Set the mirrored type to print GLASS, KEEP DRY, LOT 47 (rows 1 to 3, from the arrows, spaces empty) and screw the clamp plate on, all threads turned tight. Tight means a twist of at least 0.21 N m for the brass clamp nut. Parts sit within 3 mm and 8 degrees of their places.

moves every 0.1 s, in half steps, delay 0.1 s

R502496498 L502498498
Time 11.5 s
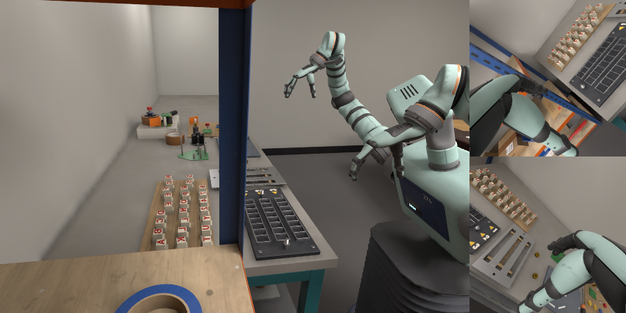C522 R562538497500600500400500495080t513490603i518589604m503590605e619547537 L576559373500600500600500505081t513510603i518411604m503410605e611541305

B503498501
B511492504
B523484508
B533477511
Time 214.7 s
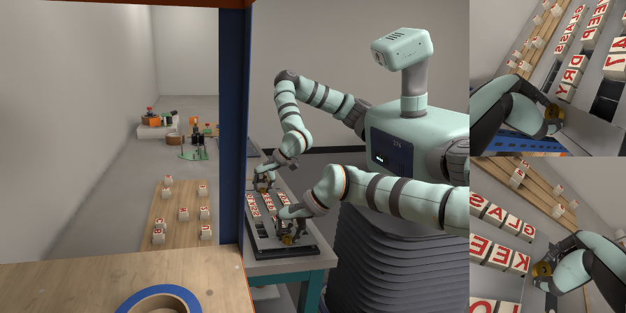C522 R527609447501600499406501534009t511524604i516556605m505536556e551525503 L537609385501600499592498462010t513475604i512443605m506463556e604549320

R503496503502522500500t504510497i501490497 L502496502502520500500t500493498i502512497
R503496503t503508498i501492498m500501498 Li502511497m500499499
Rt502507498 Lt499493498m500499499
Rt501507499i500493499 Lt499494498i501508498e495494503
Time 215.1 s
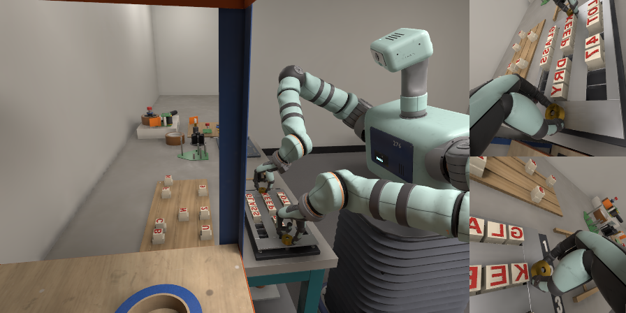C522 R527609447500600500419500558011t514523604i513557605m506536554e553522494 L537609385500600500579500439011t514476604i512443605m506463554e606549319

R504496501500506500500t500502500i500498500 L504496501500506500500t500498500i500503500
Rt500499500i500501500m500499501 Lt501500500i500499500m500501501
R502496502500468500500 L503498503500468498500t500501500i500499500
R502498502500426500500t500498500i500501500 L503498503498426498500t500502500i500499500
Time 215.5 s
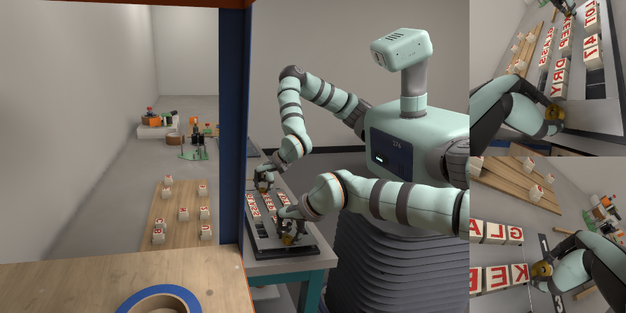C522 R527609447500600500420500560012t513523605i513559606m505537553e553522493 L537609385500600500578500437012t514477604i512441606m506463553e606548319

R503498503498404500500t500497500i500502500 L503496505498404500500t500503500i500499500
R502498502498398500500t500497500 L501496504500398502500t500504500i500498500
R502496502498398502500i501501500 L500496502500396502500
R502496500498398500500t500497500m500500502 L500496500500396502500
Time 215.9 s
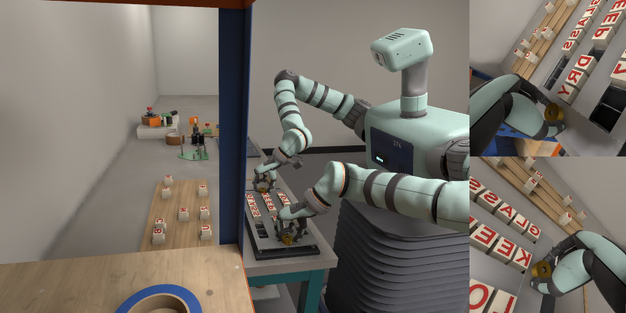C522 R527609447501600500400501499016t513520604i513561606m506536554e551528512 L537610385501600500600499497016t514479604i512439606m506464554e600548323

R502498500500398500500i500500499m500500505 L500496502498396500500t500502500i501500499m500500504e423476568
R502498502498402500500i499500500m500500505 L502496502498402500500t499502500m500500505
R502496502498436500500i499500500m500500505 L502496502498436502500i500501500m500500505
R500494500498476502500m500501504 L502496500498474500500m500500505
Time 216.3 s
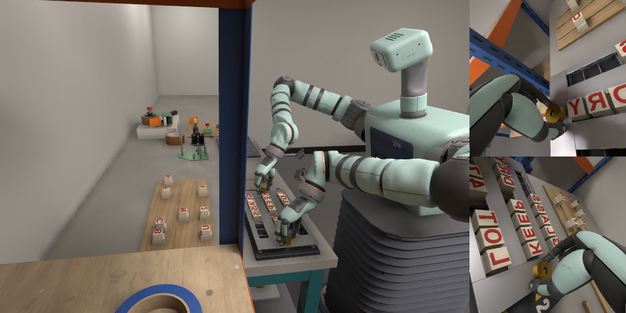C522 R527610447500600501428501430018t513518604i513561605m506536558e554535530 L537609385500600501575499567018t513482604i513438605m506464557e586543335

R503496497498496500500
hold
R502498500t500502500i500497500m500500501 Lt500498500i500503500
R502498502500494500500t500505500i500494500 L502498502500494500500t500496500i500506500
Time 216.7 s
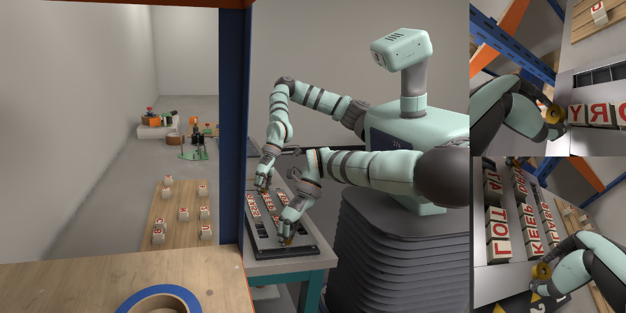C522 R527609447500600500436500423019t513517604i513562606m506537561e554535532 L537609385500600500566500575019t513483604i512438605m506464562e583542338

R502498500500486500500e499494494 L503498503500488500500
R502498500500484500500t499500500i500498500 L502496500500486500500t500496500
R502498500500490500500t500507498i501491497m500500499 L502496500500490500500t500499500i501504499
R504498501500530498500t501517495i503482494m500500497e493516494 L504498501500528500500t501490497i502513496m500500499
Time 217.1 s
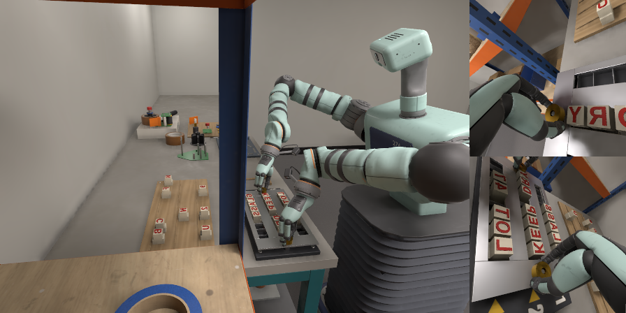C522 R527609447500600500443500418013t513521604i513558606m506537562e555534532 L537609385500600500561500579014t513479604i512442606m506464562e582541340

R504498501500576500500t502524491i504475490 L504498501500574500500t502480494i504522492m500500497
R502496498500598502500t503526490i504472488m500500497 L504496499502598500500t502476491i504527489
R502494498500606502500m500500497e479476419 L504496499502606500500t502475490i505528487m500500497
R502496500500608500500t504525491i504474489 L504496501500608500500i503528488m500500497
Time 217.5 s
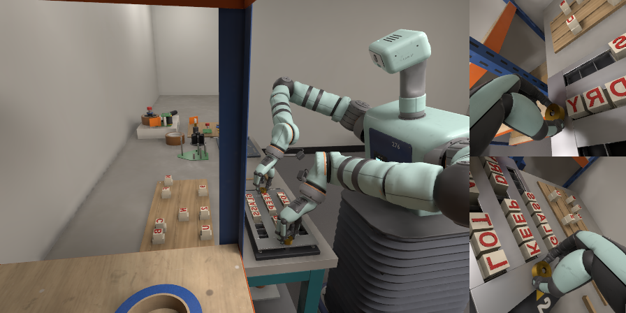C522 R527610447501600500413501451010t512523604i514556605m506537559e552535527 L537610385501600500589499546010t513477604i514444605m506464560e590547330

R502496500502608502500t504522492i502477490m500500497 L503496503500608500500t503477491i501527488
R503496503502606502500t505519494i502481493 L506498501502606500500t503480493i503525490m500500497
R503496503502604500500t504515495i502484494m500500497 L506496501504602501500t502483494i502521492
R504494501502574500500t505513496i499486495 L503496503504572501500t502488496i501518494m500500497e512496494
